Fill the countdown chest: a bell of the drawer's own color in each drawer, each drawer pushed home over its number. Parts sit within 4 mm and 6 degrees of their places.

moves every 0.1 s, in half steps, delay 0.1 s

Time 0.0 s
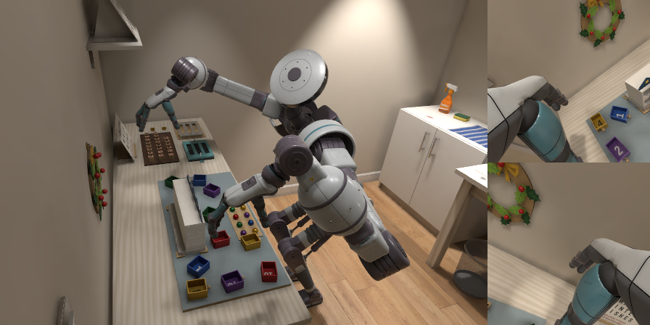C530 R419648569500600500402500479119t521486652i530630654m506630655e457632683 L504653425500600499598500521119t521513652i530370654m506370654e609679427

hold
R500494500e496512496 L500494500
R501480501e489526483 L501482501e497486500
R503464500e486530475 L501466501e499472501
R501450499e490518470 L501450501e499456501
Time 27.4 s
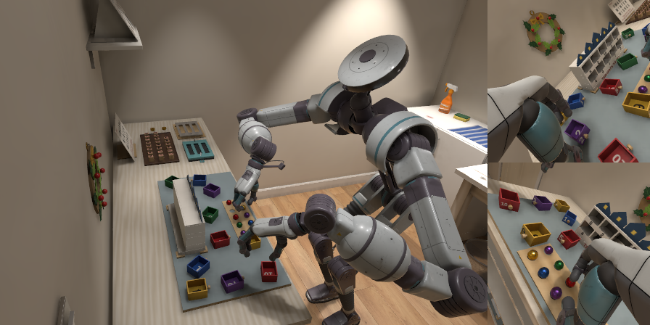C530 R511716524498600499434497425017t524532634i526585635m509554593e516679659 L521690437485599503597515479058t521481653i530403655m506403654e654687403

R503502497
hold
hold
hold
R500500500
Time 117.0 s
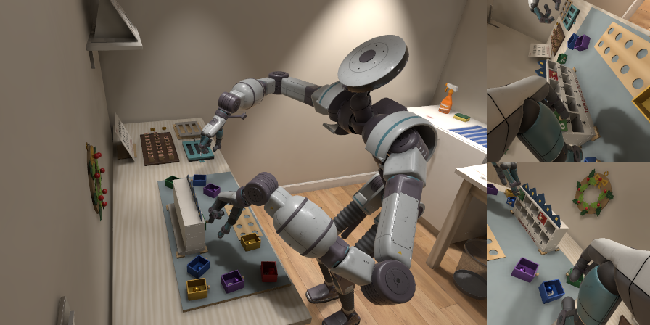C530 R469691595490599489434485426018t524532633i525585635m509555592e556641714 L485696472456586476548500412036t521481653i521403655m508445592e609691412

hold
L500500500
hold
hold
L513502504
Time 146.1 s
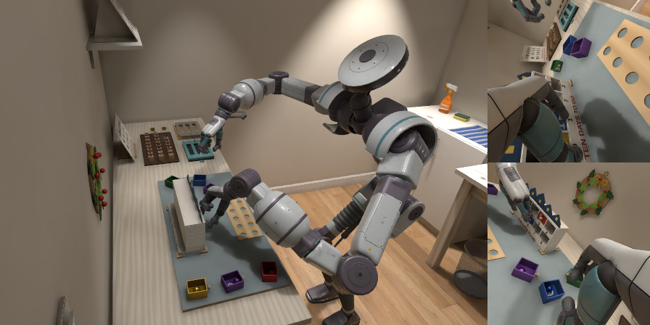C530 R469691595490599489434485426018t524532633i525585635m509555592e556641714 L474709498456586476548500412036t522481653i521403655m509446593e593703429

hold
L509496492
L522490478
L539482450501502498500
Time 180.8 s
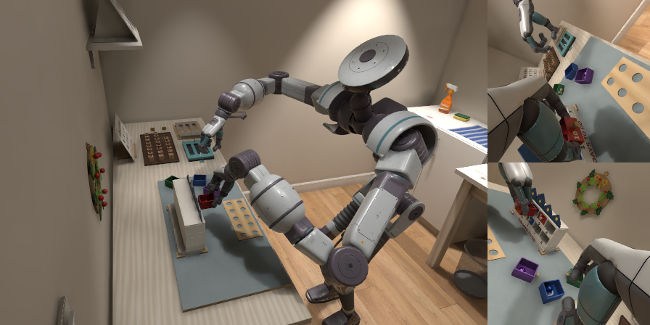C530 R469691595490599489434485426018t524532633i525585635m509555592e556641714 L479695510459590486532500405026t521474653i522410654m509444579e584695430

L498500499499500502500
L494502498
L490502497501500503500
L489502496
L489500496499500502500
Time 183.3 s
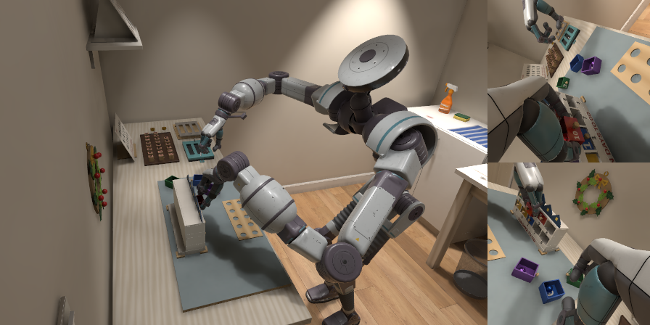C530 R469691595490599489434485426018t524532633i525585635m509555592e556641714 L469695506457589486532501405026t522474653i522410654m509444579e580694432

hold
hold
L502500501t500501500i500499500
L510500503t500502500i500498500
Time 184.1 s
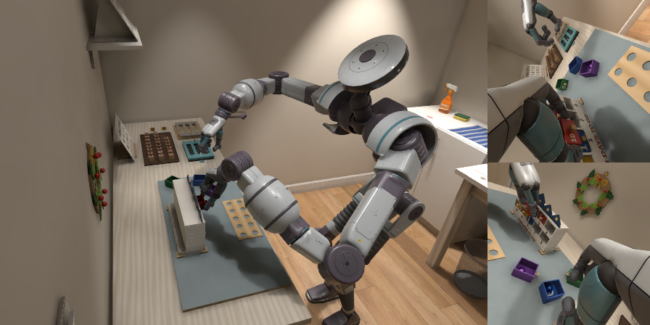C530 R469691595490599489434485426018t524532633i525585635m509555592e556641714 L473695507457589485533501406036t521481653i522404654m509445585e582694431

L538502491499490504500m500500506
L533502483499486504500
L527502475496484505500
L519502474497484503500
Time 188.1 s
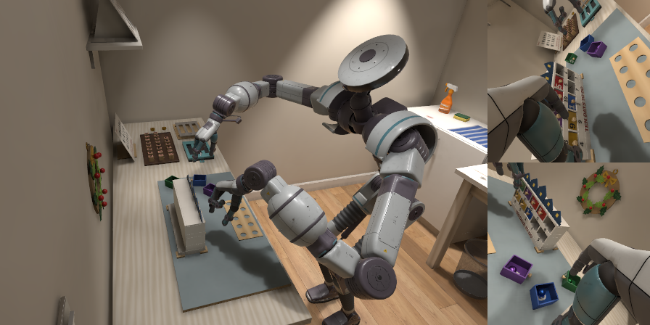C530 R460693590484599498438488423057t522505654i522611655m509555592e546645707 L488694482469592478566504425036t522481653i521403654m509446592e603695418

R432520449522492516500t500509500i500490500 L576492388525458489500
R432522449522492516500t500498500i501500500 L576494388526458490500
R436528452520494517500t500502500i500496500m500500499e439518434 L576494388526458491500
R439532455518494516500t500499500i500498500m500500501 L575494390527458494500
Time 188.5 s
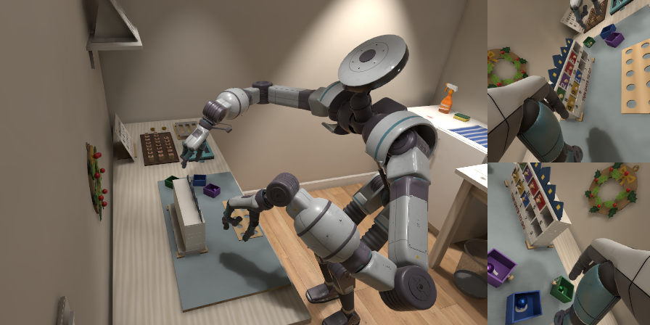C530 R447697580475596511443495418042t521515654i521600655m509555592e532651694 L504693460481597487585510448036t522481653i521403654m509446592e626692408

R447540462517496514500t500503500i500495500 L567494402524462497500
R459544470513496511500t500504500 L557496420519468500500
R473548481508498509500 L539498443513478500500
R482544490504498506500t500501500i500498500 L526500464507486498500
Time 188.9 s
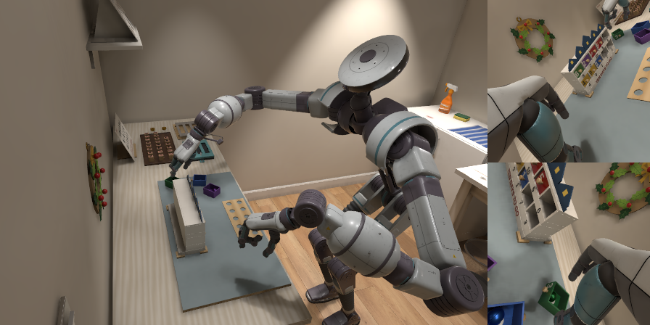C530 R436704573467592521446499416040t521516654i522597655m509555593e523655683 L518691441485599500595515474036t522481653i521403654m509446592e650684401

R490534497t500504499i500494499m500500497 L511500485
R496520499t500500499i500500499m500500499 L504500495500498500500
R500510500t500501500i500502500
R500506500m500500501
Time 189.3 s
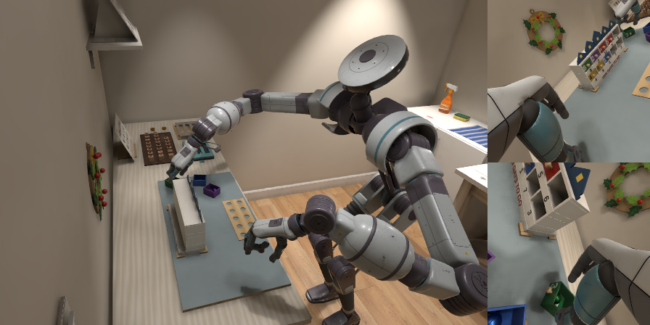C530 R433711572465591522446500416034t521520653i522593654m509555591e521658680 L521691437485599502597515480036t522481653i521403654m509446592e657681400

R500502500m500500501
hold
hold
hold
hold
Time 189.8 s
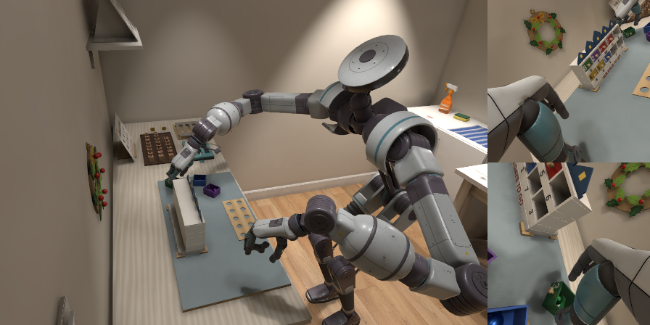C530 R433711571464591522447500415036t521519654i522597655m509555593e522658680 L521691437485599502597515480036t522481653i521403654m509446592e657681400

R502512501501500503500
R502526501
R502536501
R500532500t500502500i500498500
R500522500t500505500i500495500
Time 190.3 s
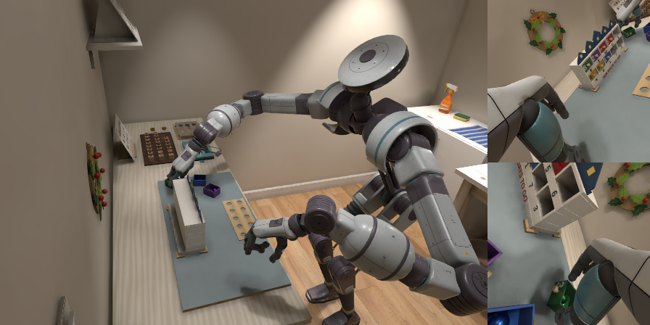C530 R433715572463590523447500416036t521519654i522597655m509555593e522660680 L521691437485599502597515480036t522481653i521403654m509446592e657681400

R500510500t500505500
Rt500505500i500495500
Rt500505500i500495500
Rt500500499i500499500
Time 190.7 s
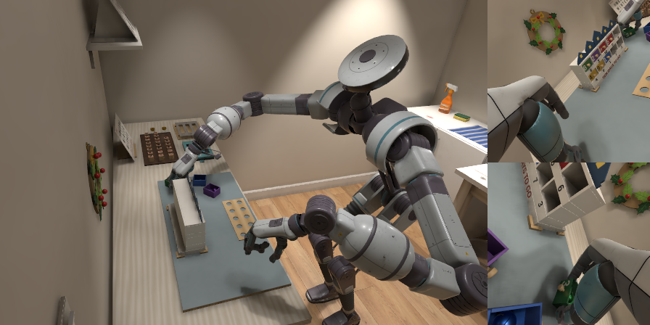C530 R433718572463590523446500416029t521524654i522592655m509555593e522661680 L521691437485599502597515480036t522481653i521403654m509446592e657681400

Rt501506499i501493499m500500499
Rt501513497i502486497m500499496
Rt502519496i503481496
Rm500500496
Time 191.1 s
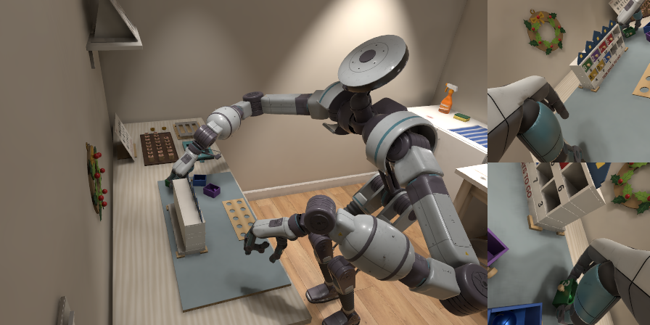C530 R433718572463590523447500416026t521525653i522590654m509554590e522661680 L521691437485599502597515480036t522481653i521403654m509446592e657681400

Rt501519496i502482496m500500496
Rt501518497m500500496
R501496498m500500496
R503486499
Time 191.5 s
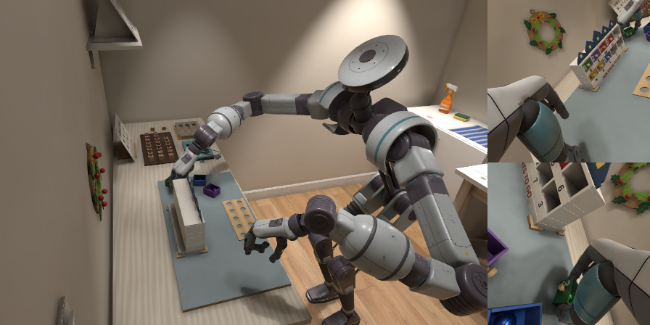C530 R433718572463590523447500416025t521526653i522590654m509554585e522661680 L521691437485599502597515480036t522481653i521403654m509446592e657681400

R512470495500496500500m500500496e499484504
R525456493500492500500e504476514
R548446488500484500500m500500496e508470521
R573444481500476500500
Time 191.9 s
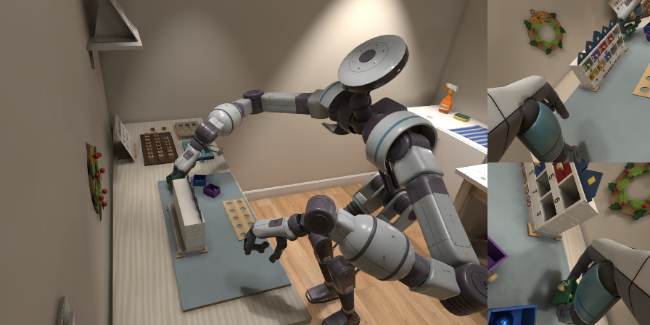C530 R436712570462590521450499414025t521526653i522590654m509554581e522659681 L521691437485599502597515480036t522481653i521403654m509446592e657681400

R595446474500468500500m500501498
R606452471501464498500
R608462465501460498500
R600472456501456498500
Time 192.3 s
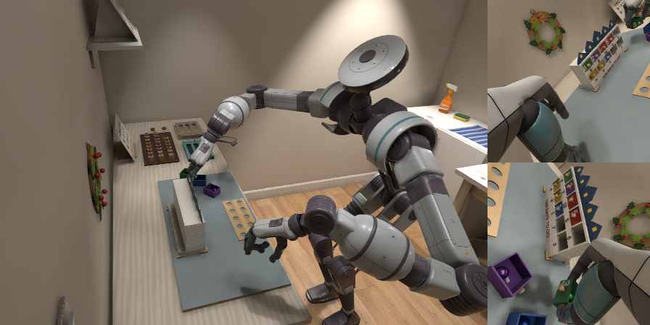C530 R455702565458590513470500405026t521526653i522590654m509555579e526654687 L521691437485599502597515480036t522481653i521403654m509446592e657682400

R584488447500454500500e498488499
R565504441500454500500
R544520436499454497500
R525532430499454497500
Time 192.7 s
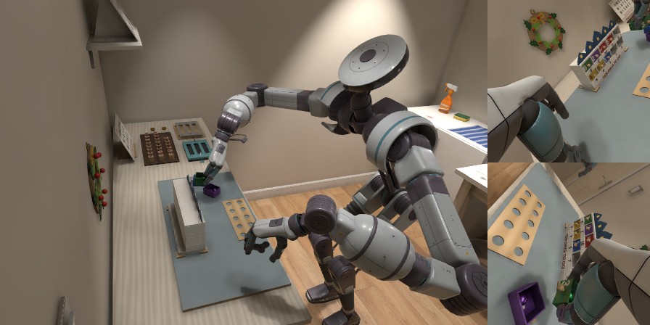C530 R471700554455589500500500400026t521526653i522590654m509555579e526652688 L522691437485599502597515480036t522481653i521403654m509446592e657681400

R507536431499458497500
R494534439500466500500
R487522456500476500500
R485512474
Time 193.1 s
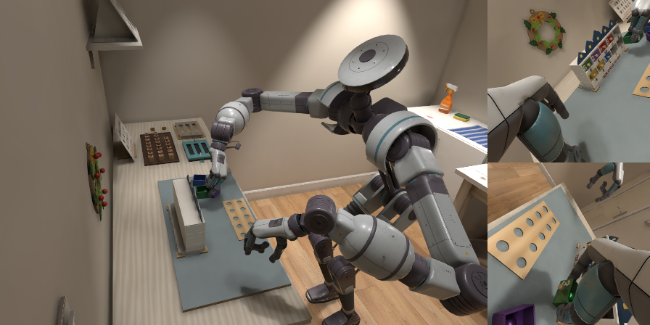C530 R471706541457590488527500404026t521526653i522590654m509555579e520656679 L521691437485599502597515480036t522481653i521403654m509446592e657681400

R487504487498496499500
hold
R496500499500498500500
hold
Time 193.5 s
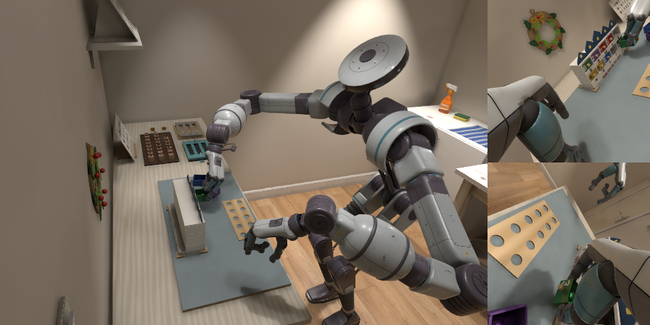C530 R469707538458590486530499405026t521526653i522590654m509555579e518657675 L521691437485599502597515480036t522481653i521403654m509446592e657681400

hold
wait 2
R496500499
R492500498
R489500494
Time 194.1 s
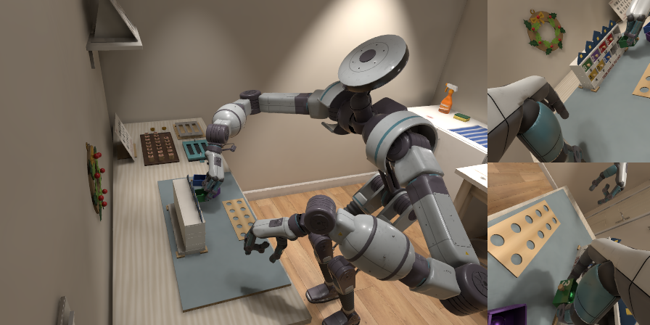C530 R469707538458590486531500405026t521526653i522590654m509555579e518657675 L521691437485599502597515480036t522481653i521403654m509446592e657681400

R489500496
R489500496e495492496
R488500498
R489498496
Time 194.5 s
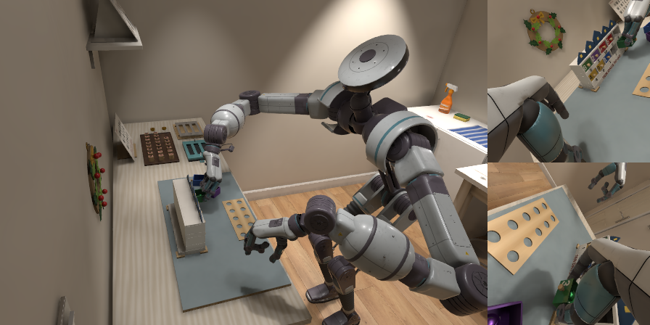C530 R467707537458590486531500405026t521526653i522590654m509555579e517657674 L521691437485599502597515480036t522481653i521403654m509446592e657681400

R489498496
R489500496
R489500496
R489500496
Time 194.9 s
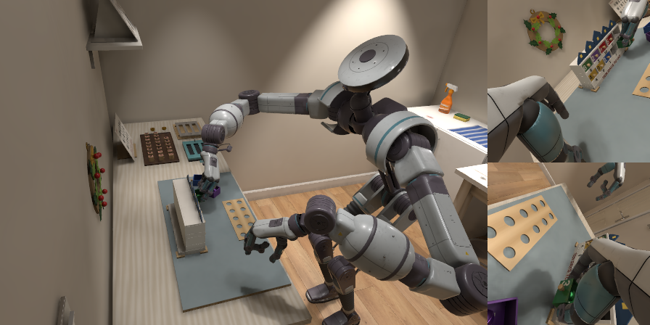C530 R465707537458590486531500405026t521526653i522590654m509555579e516657672 L521691437485599502597515480036t522481653i521403654m509446592e657681400

R489500496
R489500496
R489500496
R489500496
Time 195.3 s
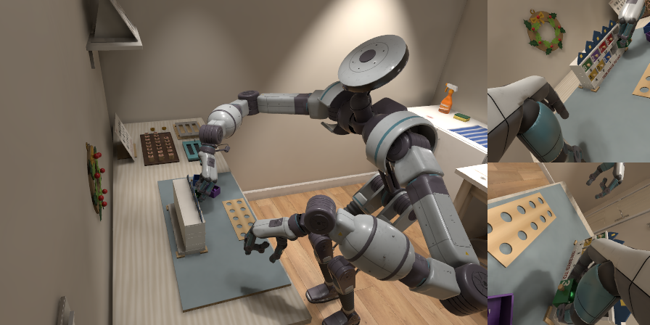C530 R462707536458590486531500405026t521526653i522590654m509555579e515657671 L521691437485599502597515480036t522481653i521403654m509446592e657681400

R489500496
R490500497
R490498497
hold
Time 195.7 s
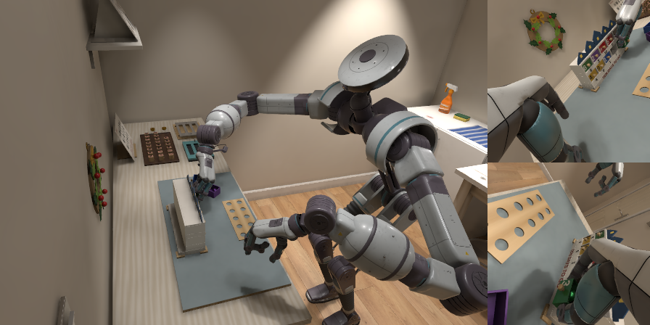C530 R460707535458590486531500405026t521526653i522590654m509555579e514657670 L521691437485599502597515480036t522481653i521403654m509446592e657681400

hold
hold
R498500499t501514498i502486498m500501500
Rt500505499i500495499m500501500
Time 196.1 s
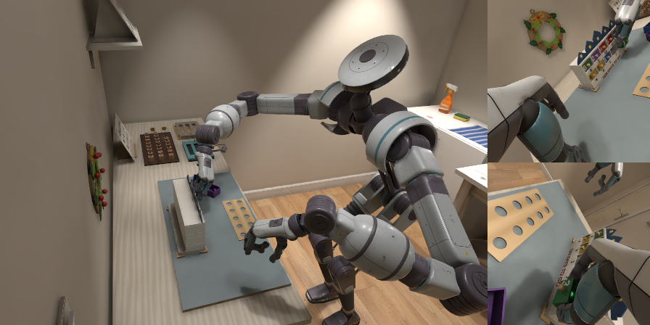C530 R459707535458590486531500405026t521526653i522590654m509555579e514657669 L521691437485599502597515480036t522481653i521403654m509446592e657681400

Rt500499500i500501500m500499500
Rm500499500
Rt500499500
R502500501i500501500
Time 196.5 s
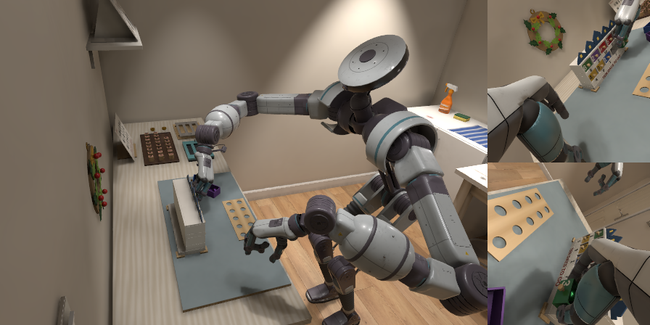C530 R459707535458590486531500405028t521524653i522591654m509555579e514657669 L521691437485599502597515480036t522481653i521403654m509446592e657681400

R510500503t500498500i500502500
R519500506t500495500i499505500m500500504
R527500513499502502500t500495500i499505500m500500507
R532500519499504502500i500503500m500499510
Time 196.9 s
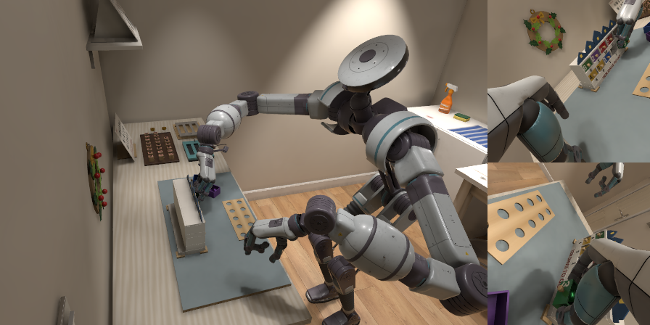C530 R461707536458590486531500405034t521521653i521595654m509555581e515658670 L521691437485599502597515480036t522481653i521403654m509446592e657681400

R532502525499506502500t500499500m500499509
R527502528499510504500m500500506
R516506535498514506500m500501504
R509506537498518506500e524492537
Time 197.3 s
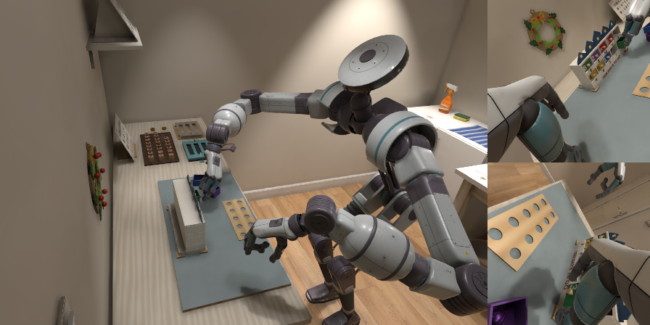C530 R467707541455588488525500403036t521519653i522597654m509554591e518657676 L521691437485599502597515480036t522481653i521403654m509446592e657681400

R500506534498518506500
R495502523498514506500
R488502511
R481502500
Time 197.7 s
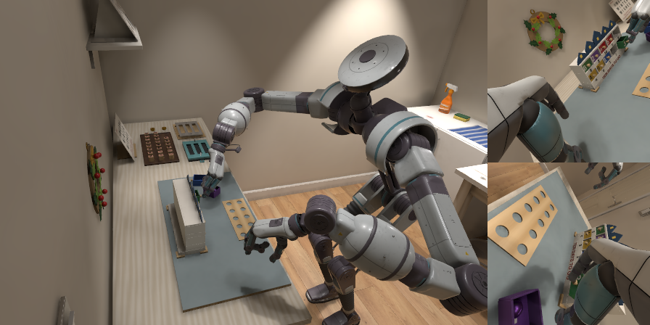C530 R467708547450586492515499401037t521519653i522597655m509555593e523657683 L521691437485599502597515480036t522481653i521403654m509446592e657682400

R471502493502502501500
R466502489
R468498488
R475498492
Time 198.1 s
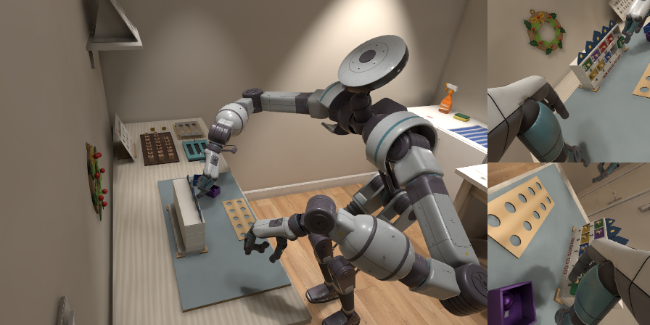C530 R461709545450586493514500401037t521519653i522597655m509555593e521657680 L521691437485599502597515480036t522481653i521403654m509446592e657682400

R487500496
hold
hold
hold
R507496504500506500500
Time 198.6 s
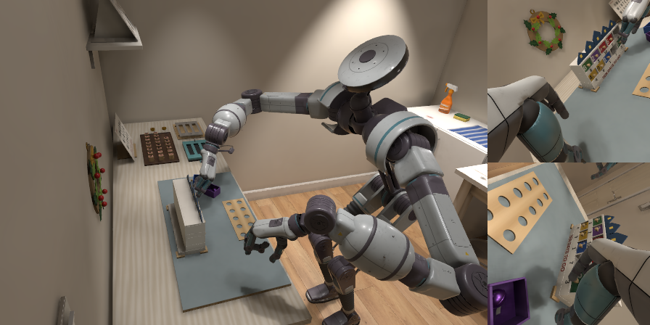C530 R459708545450586493514500401037t521519653i522597655m509555593e520657678 L521691437485599502597515480036t522481653i521403654m509446592e657682400

R513492511500516500500
R520486517500534500500
R522482524501552498500
R523480526503564499500e499504497
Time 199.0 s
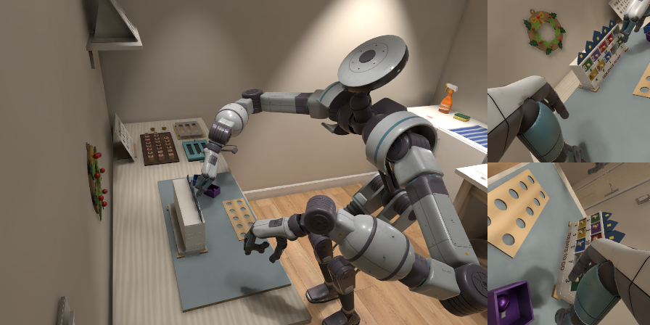C530 R461707547450587499503500400037t521519653i522597655m509555593e521658680 L521691437485599502597515480036t522481653i521403654m509446592e657682400

R522478528503570499500
R520476530503574499500
R518480529501574498500
R514480530501574498500
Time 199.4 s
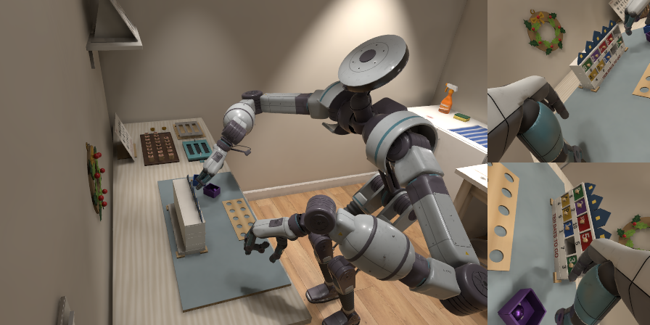C530 R466703553456587521458501409037t521519653i522597655m509555593e520659678 L521691437485599502597515480036t522481653i521403654m509446592e657681400

R512480529503574497500e467506445
R508482528503574497500e465504440
R506486527503572497500e468506437
R500490527503572497500e471512438
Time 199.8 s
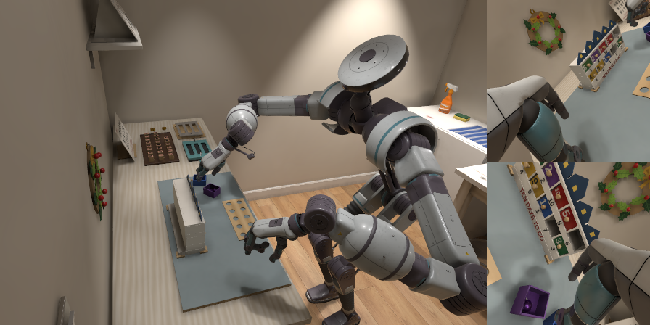C530 R469699560474588539419502441037t521519653i522597655m509555593e515662668 L521691437485599502597515480036t522481653i521403654m509446592e657681400

R495492528503572497500e473508441
R495498523501564496500e474490452
R492498518501554498500e472450464
R491498516503546499500e469406478
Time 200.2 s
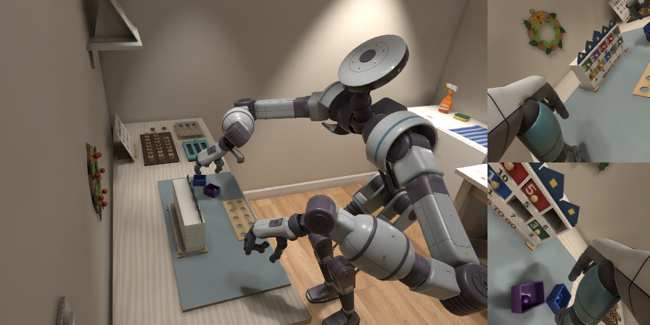C530 R469698566497589545401504485037t521519653i522597655m509555593e510663658 L521691437485599502597515480036t522481653i521403654m509446592e657681400

R488498517501550498500e470382476
R484502522499558497500e474378471
R479502525499564497500e479394466
R475506526499568497500e483412461
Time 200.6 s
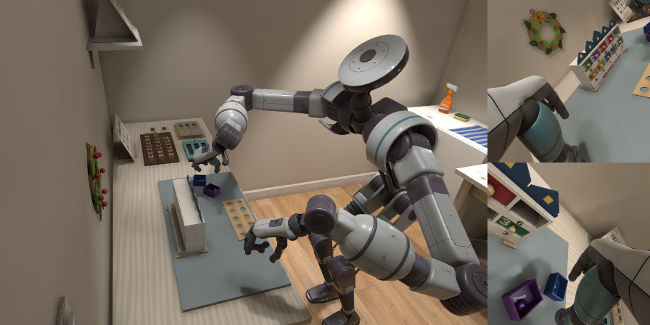C530 R468698569514589543402505520037t521519653i522597655m509555593e504642653 L522691437485599502597515480036t522481653i521403654m509446592e657681400

R471508526498570499500e487432462
R467514525496572499500e490444465
R465516524496572499500e492452466
R465516524498572499500e494450467
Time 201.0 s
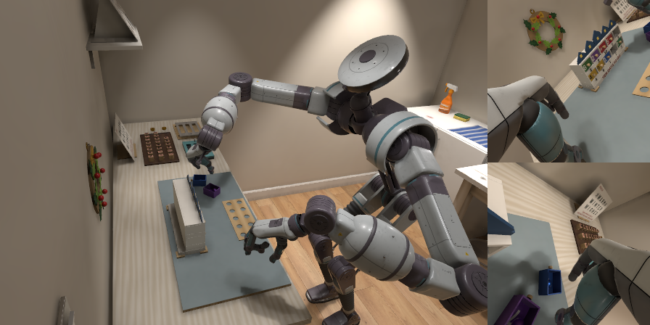C530 R463700574533589530423507563037t521519653i522597655m509555593e502628647 L521691437485599502597515480036t522481653i521403654m509446592e657682400

R466520527497570501500e495450465 Le501496498
R466522527497570501500e496452467
R467522525497568501500e497460470 Le504490499
R471530524499566502500e496492480
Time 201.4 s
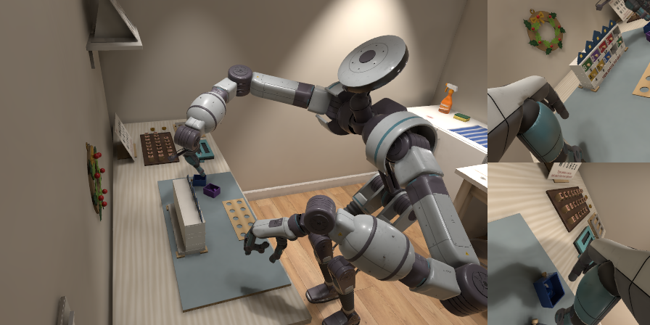C530 R457704578543590508463509592037t521519653i522597655m509555593e501618640 L521691437485599502597515480036t522481653i521403654m509446592e657681400

R477530520499552502500e496514492
R486528512499532502500
R494520506499514502500
R499512502500506500500
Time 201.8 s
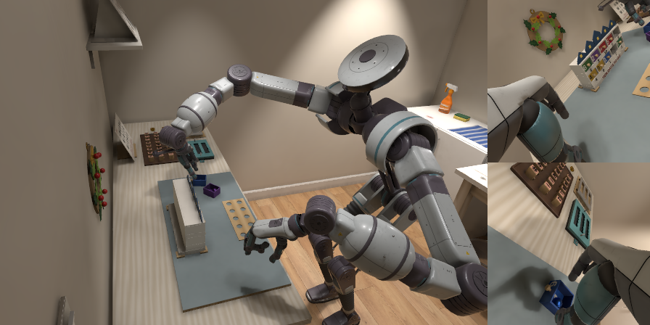C530 R452710581543590492499510599037t521519653i522597655m509555593e500618638 L521691437485599502597515480036t522481653i521403654m509446592e657681400

hold
hold
hold
R500514500
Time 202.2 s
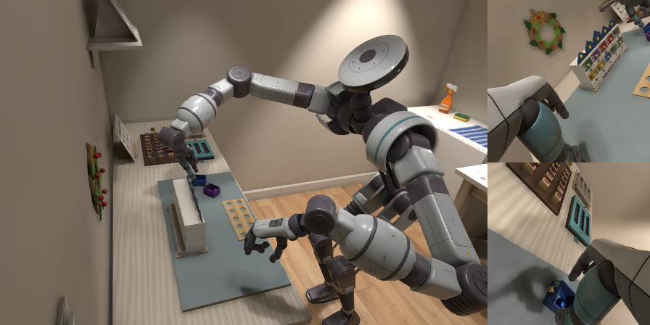C530 R452711582542590490502510599037t521519653i522597655m509555593e500619637 L521691437485599502597515480036t522481653i521403654m509446592e657681400

R500528500
R501538498
R499534497t500502500i500499500
R501524498t500505500i500495500
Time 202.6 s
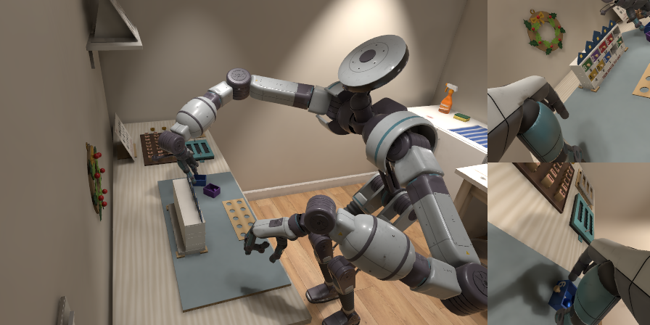C530 R452716581542590490501510599037t521519653i522597655m509555593e499622637 L521691437485599502597515480036t522481653i521403654m509446592e657681400

R500510500
Rt500504500i500495500
Rt500504500i500495500
Rt500499500i500499500
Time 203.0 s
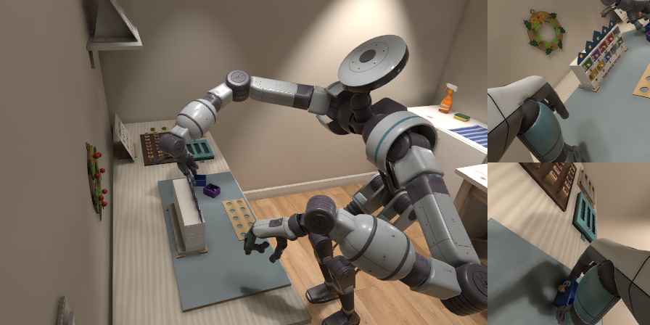C530 R452719581542590490501510599030t521523653i522592655m509555593e499624636 L521691437485599502597515480036t522481653i521403654m509446592e657681400

Rt501506499i501494499m500500499
Rt501513498i501488498m500499496
Rt501519496i502482496
Rm500500496
Rt501519496i502481496m500500496
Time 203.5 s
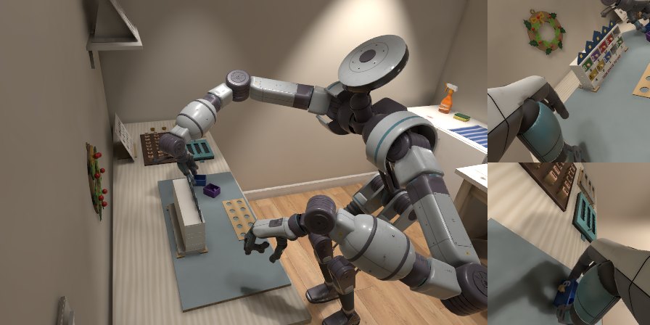C530 R452719581542590490501510599026t521526653i522590654m509554589e499624636 L521691437485599502597515480036t522481653i521403654m509446592e657681400

Rt501518497m500500496
R500496500m500500496
R501486498500498500500m500500496
R502470494500490500500
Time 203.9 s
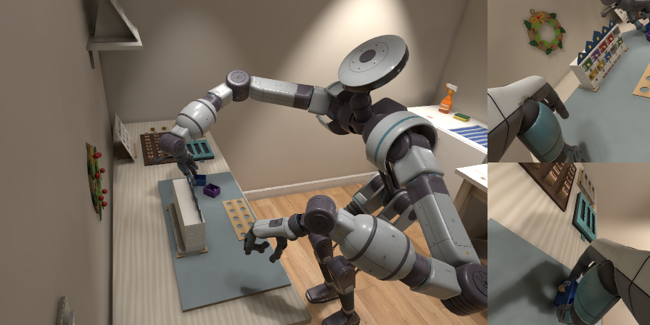C530 R452718581542590490501510600026t521526653i522590654m509554584e499624636 L521691437485599502597515480036t522481653i521403654m509446592e657681400

R504456489500478500500m500500496e504464499
R509446480500464500500e504454495
R511442472500450500500e506448494
R515442467500438500500m500502498
